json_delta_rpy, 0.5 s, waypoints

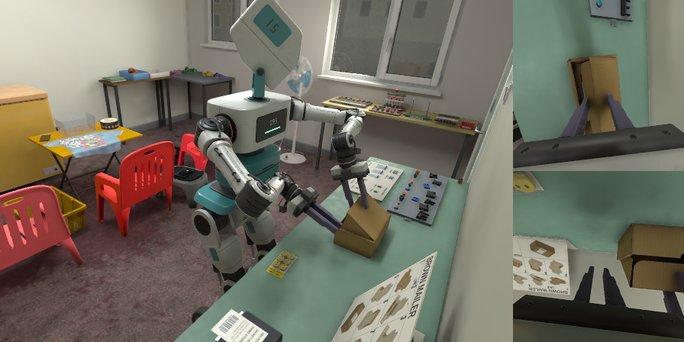R 482 -76 899, 95 -2 -33, 3 100 5, 22. L 495 108 902, 43 1 -90, 90 3 43, 45. Base. Camera 764 -951 1520, -52 73 -44, 80 60 5

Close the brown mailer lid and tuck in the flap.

{"right": {"position": {"x": -3.0, "y": -21.0, "z": 0.0}, "rotation": {"roll": -10.3, "pitch": 0.1, "yaw": 3.5}, "grip": 0.19}, "left": {"position": {"x": -2.8, "y": 0.4, "z": -10.0}, "rotation": {"roll": 0.4, "pitch": -5.2, "yaw": 0.0}, "grip": 0.34}, "base": {"forward": 0.2, "left": 0.2, "turn_left": 0.0}}
